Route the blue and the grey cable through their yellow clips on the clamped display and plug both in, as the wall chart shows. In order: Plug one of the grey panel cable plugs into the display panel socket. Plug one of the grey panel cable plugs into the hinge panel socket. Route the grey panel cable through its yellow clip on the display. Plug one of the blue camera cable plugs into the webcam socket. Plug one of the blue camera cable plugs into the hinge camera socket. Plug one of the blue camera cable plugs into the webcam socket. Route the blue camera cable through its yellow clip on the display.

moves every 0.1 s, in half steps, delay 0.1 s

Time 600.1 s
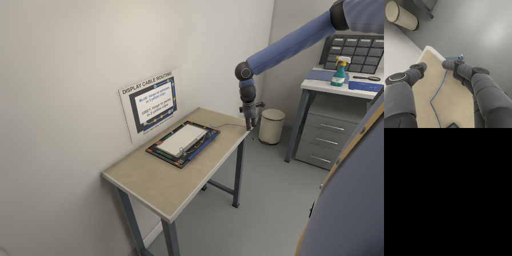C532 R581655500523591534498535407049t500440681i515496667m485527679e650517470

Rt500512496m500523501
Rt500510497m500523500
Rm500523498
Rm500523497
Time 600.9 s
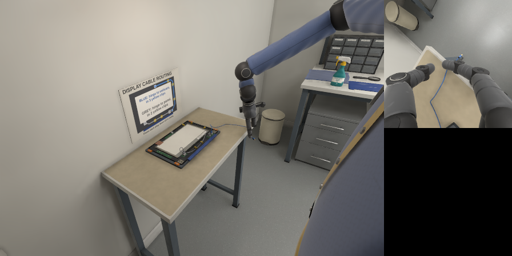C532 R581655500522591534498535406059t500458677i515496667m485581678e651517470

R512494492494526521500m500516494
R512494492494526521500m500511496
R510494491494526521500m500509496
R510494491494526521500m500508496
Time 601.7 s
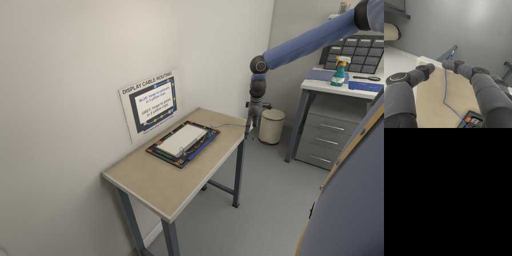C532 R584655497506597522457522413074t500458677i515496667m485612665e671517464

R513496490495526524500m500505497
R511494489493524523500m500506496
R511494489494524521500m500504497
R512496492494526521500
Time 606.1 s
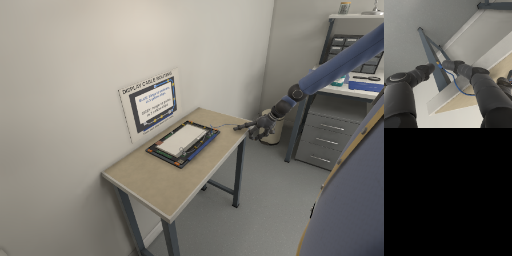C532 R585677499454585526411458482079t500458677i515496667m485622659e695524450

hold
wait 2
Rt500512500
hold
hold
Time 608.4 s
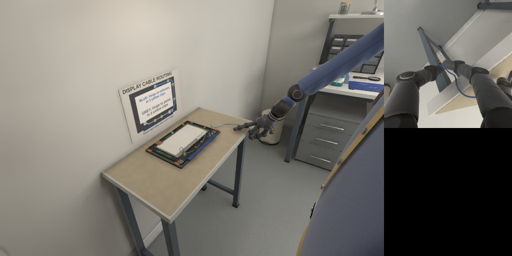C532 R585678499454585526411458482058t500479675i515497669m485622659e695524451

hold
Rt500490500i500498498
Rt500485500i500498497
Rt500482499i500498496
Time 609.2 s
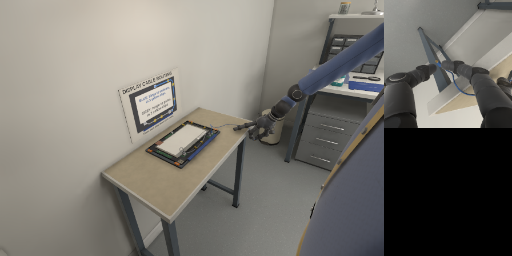C532 R585678499454585526411458482072t500464675i515495665m485622659e695524451

Rt500504501
Rt500502501
hold
hold
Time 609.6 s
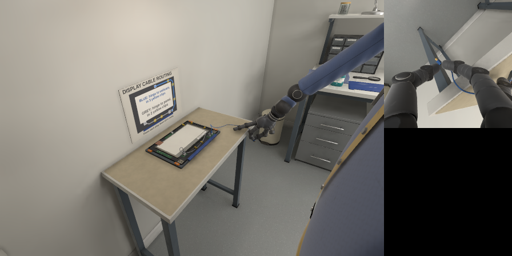C532 R585678499454585526411458482067t500470676i515496667m485622659e695524451

hold
hold
R501496498
R503494497
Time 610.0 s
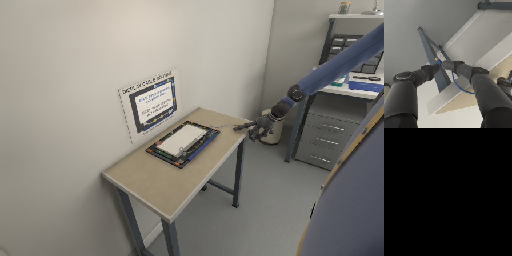C532 R585678499454585526411458482067t500470677i515496667m485622659e695524451

hold
R503494497
R501496496
hold
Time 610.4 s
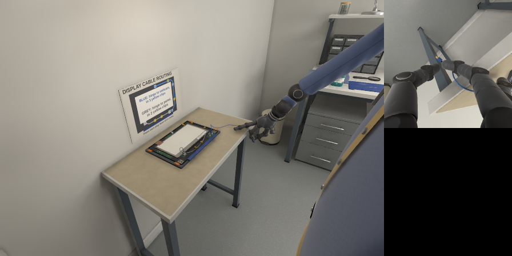C532 R586677499454585526411458482067t500470677i515496667m485622659e695524450

hold
hold
hold
hold
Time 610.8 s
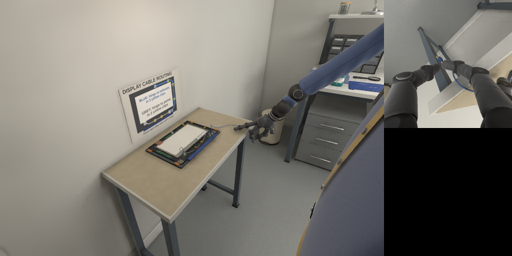C532 R586677499454585526411458482067t500470677i515496667m485622659e695524450

hold
hold
hold
hold
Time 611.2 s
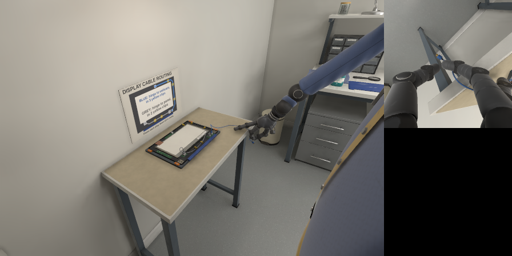C532 R586677499454585526411458482067t500470677i515496667m485622659e695524450

hold
hold
hold
hold
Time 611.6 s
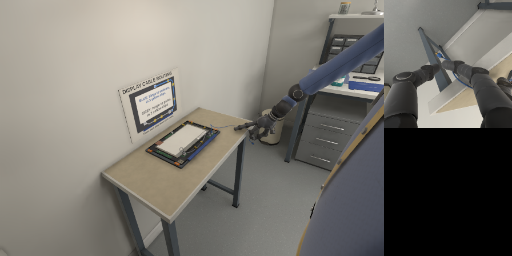C532 R586677499454585526411458482067t500470677i515496667m485622659e695524450

hold
hold
hold
hold
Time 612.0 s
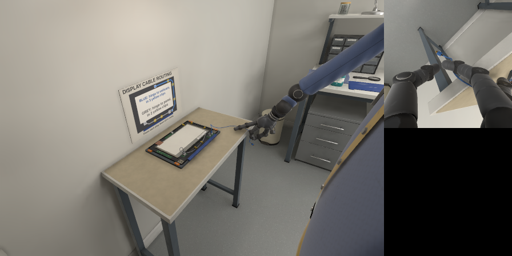C532 R586677499454585526411458482067t500470677i515496667m485622659e695524450

hold
hold
R507490492501496498500
R516484487501492496500
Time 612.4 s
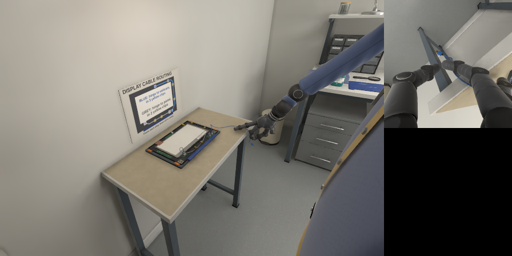C532 R586677499454585526411458482067t500470677i515496667m485622659e695524450

R520482482504488495500
R518484481504484495500
R516488481503478493500
R512492481504476491500
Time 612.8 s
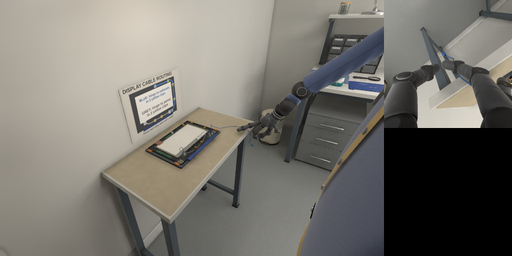C532 R590674495455587522412462470067t500470677i515496667m485622659e700522447

R510494480506472490500
R510496480507470488500
R508498479507470488500
R503498480507470488500
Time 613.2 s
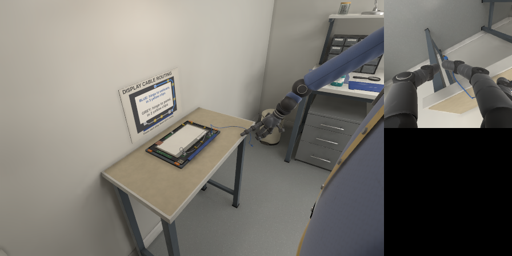C532 R592674492458589518417470453067t500470677i515496667m485622659e701522446

R499502485507468488500
R494506489505468487500
R490510492505468487500
R486512492506470490500
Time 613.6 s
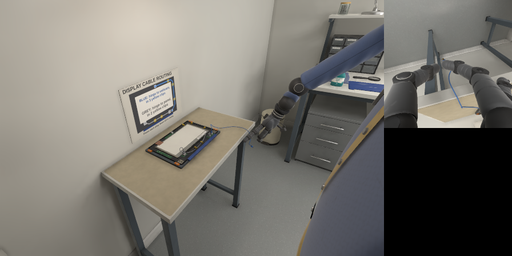C532 R592676489462592513428479434067t500470677i515496667m485622659e699522448

R487512495506474490500
R486512497506476490500
R483510500504480491500
R484510502502486494500
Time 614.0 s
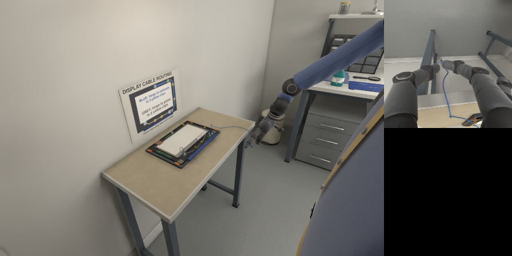C532 R589679489467594510441487420067t500470677i515496667m485622659e693523452

hold
R498500499501498498500
hold
hold
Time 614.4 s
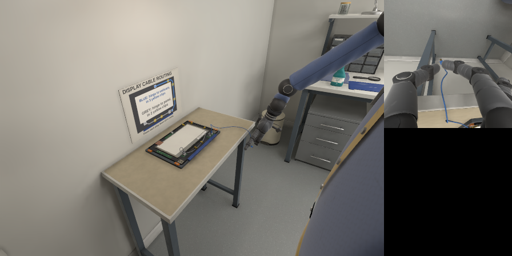C532 R587680489469595509444489418067t500470677i515496667m485622659e689524454

hold
R499496497t500490500
hold
hold
hold
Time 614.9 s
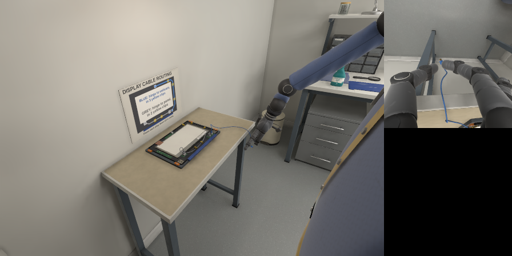C532 R587680489469595509444489418073t500463677i515496667m485622659e689524454

hold
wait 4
R503506503500498504500
R505516510500498506500
R505520510499498508500
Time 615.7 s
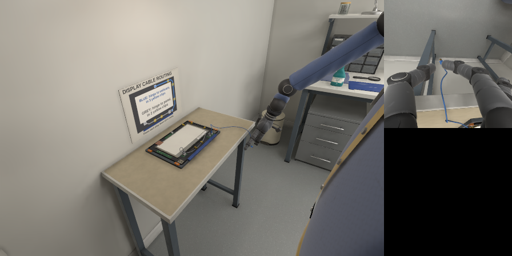C532 R587681490468594508445488417077t500460677i515496667m485622659e689525454

R503518510499498508500
R498514506
R493510502499498502500
R490508498
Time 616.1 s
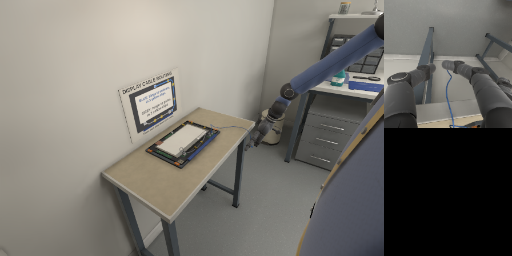C532 R588685492463593507447485417077t500460677i515496667m485622659e688526455

R491506496
R493502497
hold
hold
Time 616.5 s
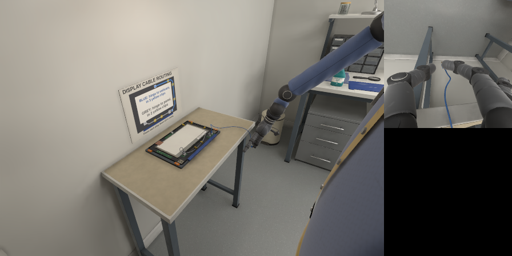C532 R586687492463593506447485417077t500460677i515496667m485622659e686527456

hold
R497500497
R493504497
R489504496
R491502496
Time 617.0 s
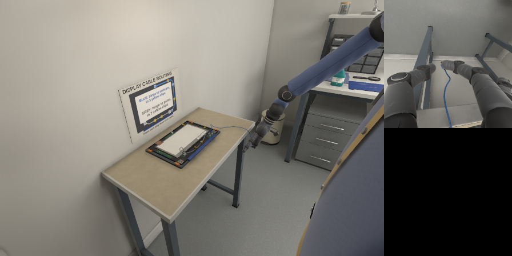C532 R585688492463593506447485417077t500460677i515496667m485622659e685528456

R493502497
R495502496
hold
hold
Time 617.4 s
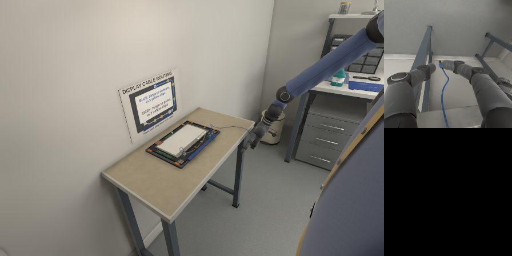C532 R583689492463593506447485417077t500460677i515496667m485622659e683529457

R499496497
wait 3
R500496500
hold
R500498500
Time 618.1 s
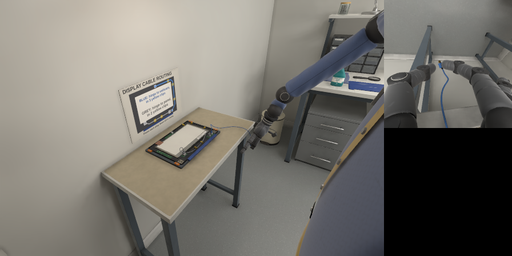C532 R583689492463593506447485417077t500460677i515496667m485622659e683529457

hold
hold
hold
Rt500516500
hold
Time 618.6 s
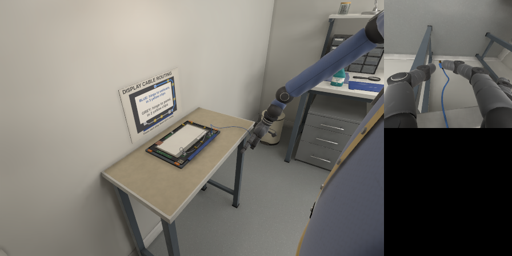C532 R583690492463593506447485417074t500462677i515496667m485622659e683529457

hold
hold
Rt500502500
Rt500503499i500500501
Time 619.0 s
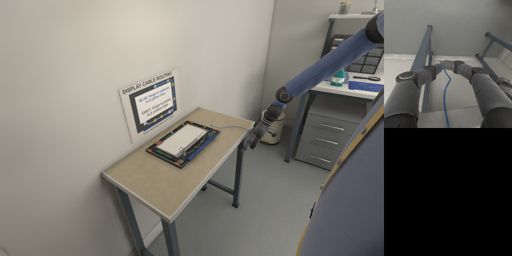C532 R583690492463593506447485417062t500475677i515496667m485622659e683529457

Rt500504499
Rt500506497
Rt500507496
Rt500508495i500498498
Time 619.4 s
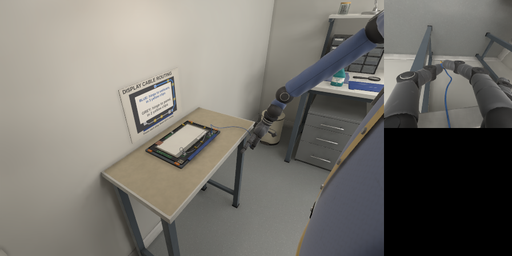C532 R583690492463593506447485417059t500478675i515497668m485622659e683529457

hold
hold
Rt500503503
Rt500508504i500494498
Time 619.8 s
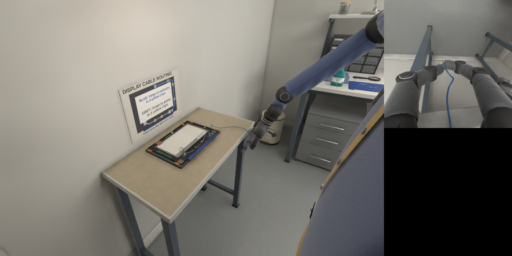C532 R583690492463593506447485417058t500480674i515499668m485622659e683529457

Rt500508505i500492497
Rt500513501i500489495
Rt500516495i500486491
Rt500512494i500484489
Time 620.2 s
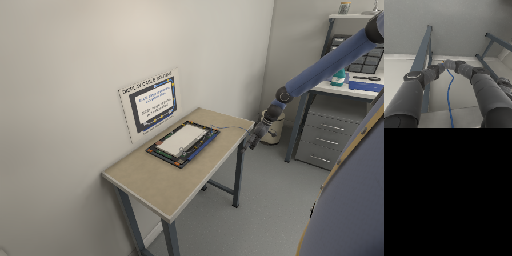C532 R583690492463593506447485417056t500483681i515500671m485622659e683529457

hold
hold
hold
hold
R519480496
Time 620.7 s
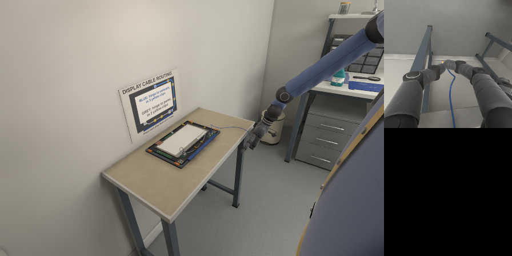C532 R583690492463593506447485417056t500483679i515500670m485622659e683529457

R534464494
R542452497499500502500
R533446502
R524436509499498502500
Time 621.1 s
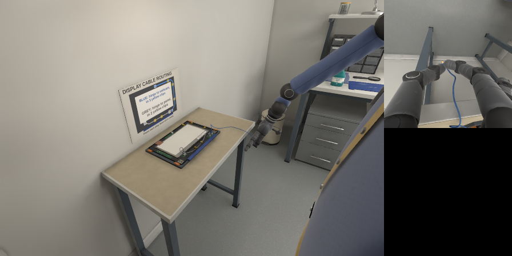C532 R589684491463593506447484417056t500483679i515500670m485622659e690526453

R516428515499496502500
R514424518497496501500
R511422521497496501500
R508424524497496503500
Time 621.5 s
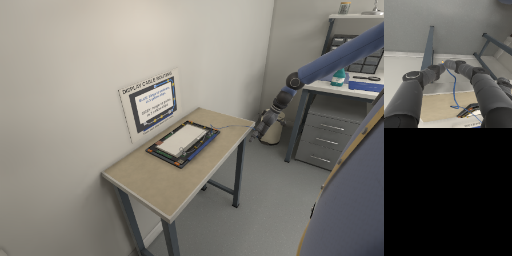C532 R593668495461592505449483416056t500483679i515500670m485622659e701520447

R500428532497494503500
R490436541496490505500
R481444548495488507500
R474454556495486509500
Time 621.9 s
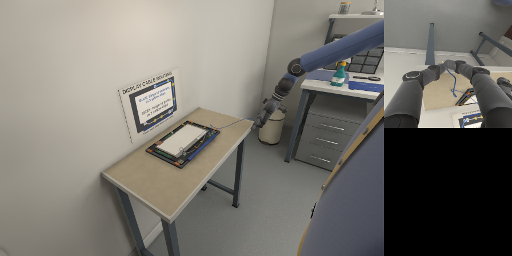C532 R593656501458591501453480414056t500483679i515500670m485622659e703519445

R470458561495484509500
R467460564493482508500e440494539
R467462562493482508500
R460464560495484509500
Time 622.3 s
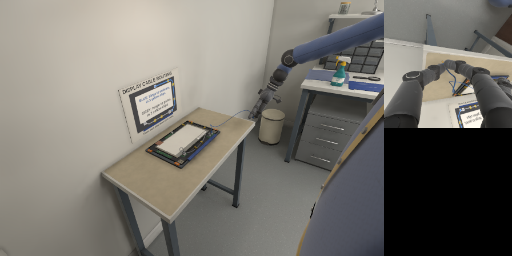C532 R588647514453588492465473410056t500483679i515500670m485622659e695518451

R456472554495484509500
R445478547494484510500
R438484543494484510500
R432490536495484509500
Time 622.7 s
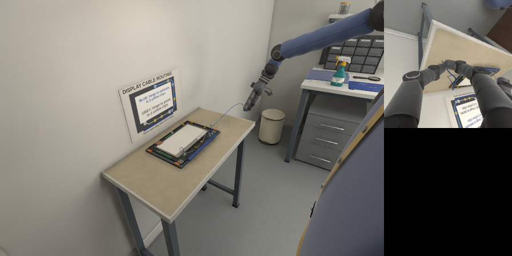C532 R578642526448584482478466408056t500483679i515500670m485622659e681518459

R426492536495482509500
R427494534495482509500e376512542
R427492534495484509500e372512536
R426490529495484509500e368518530
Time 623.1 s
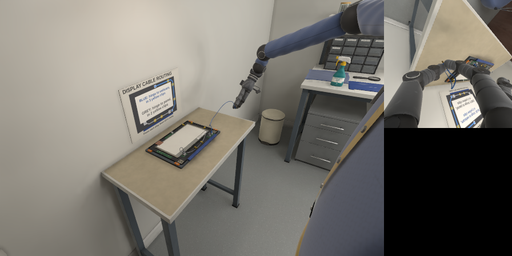C532 R563641534446579471492461408056t500483679i515500670m485622659e659521468

R432494521495486509500e372526526
R455498511496490505500e409518514
R484496502e457512507
R501494496502500501500e484512502
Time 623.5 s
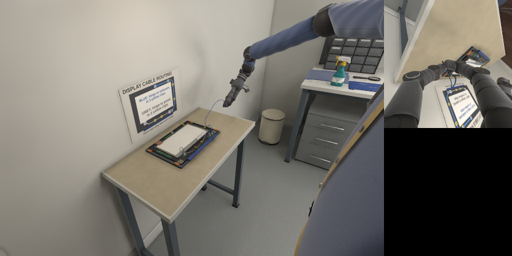C532 R550640539445574462504456410056t500483679i515500670m485622659e638522473

Re487510501
hold
hold
hold
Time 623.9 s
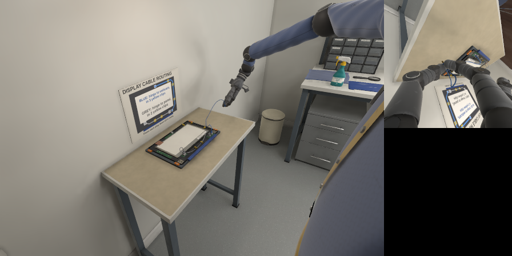C532 R550640539445574462504457410056t500483679i515500670m485622659e638523473

hold
hold
R469496490499494504500
R436498484495490507500
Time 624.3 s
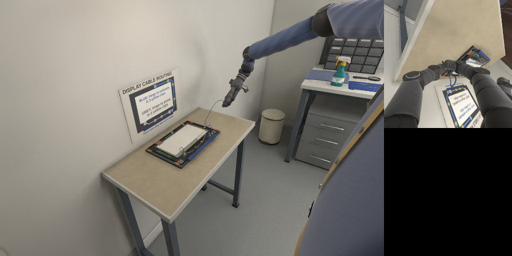C532 R550640539445574462504457410056t500483679i515500670m485622659e638523473

R415500482493486506500
R418500483495486507500
R419498482495486509500
R424498481495486509500
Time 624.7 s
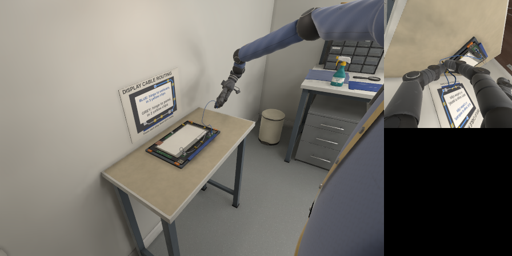C532 R535640537445570454514454412056t500483679i515500670m485622659e621526474

R424498481495486509500
R423498479495488509500
R422500474495488507500
R425502471497488507500
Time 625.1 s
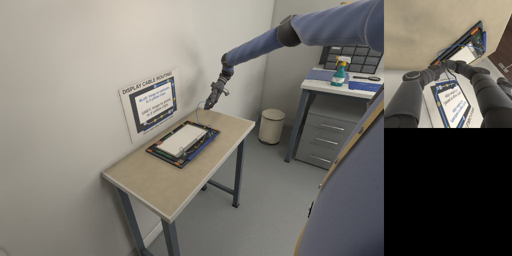C532 R519641533446564446526451417056t500483679i515500670m485622659e601531472

R426502463497488507500
R430500458495490507500
R432502454495492507500
R435504451495492507500
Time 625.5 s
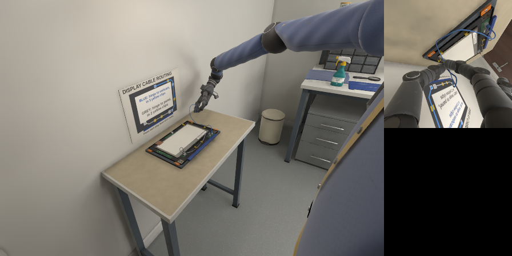C532 R503641527448560439535450421056t500483679i515500670m485622659e586536469

R436504449497492507500
R437502452498492506500
R443504452496492505500
R446506451
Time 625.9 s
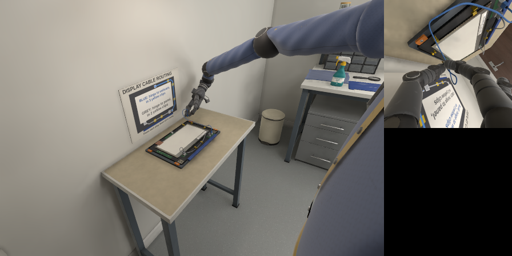C532 R489643518450556434542450425056t500483679i515500670m485622659e578540466

R454510452499498502500
R460508453
R464510454
R466510455
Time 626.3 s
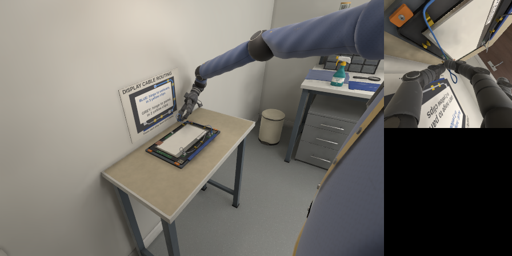C532 R479646509451555432545449427056t500483679i515500670m485622659e573542464

R464512454e475524486
R466510459
R477506472
R494498487
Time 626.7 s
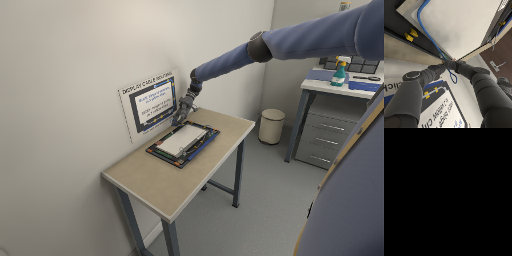C532 R471649500451555432545449427056t500483679i515500670m485622659e572543463

R502496494
hold
hold
R498506495496500505500
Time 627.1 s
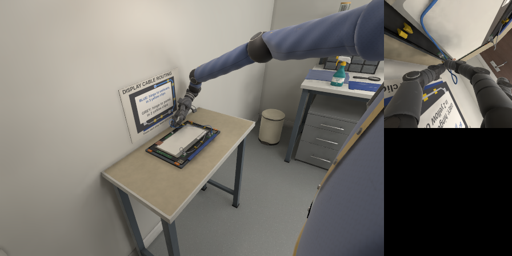C532 R470649499451555432545449427056t500483679i515500670m485622659e572543464

R495514492491500507500
R494518487489500506500
R494514489491500507500
R497512490493500506500
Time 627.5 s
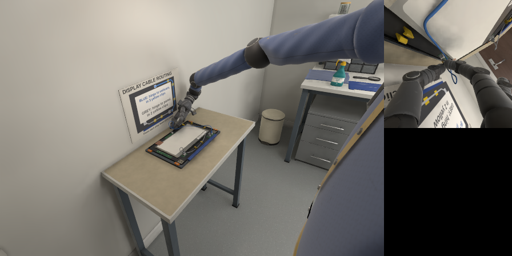C532 R469652498449549429547447429056t500483679i515500670m485622659e568549461

R498510489
R500508489
R500506494499502502500
hold
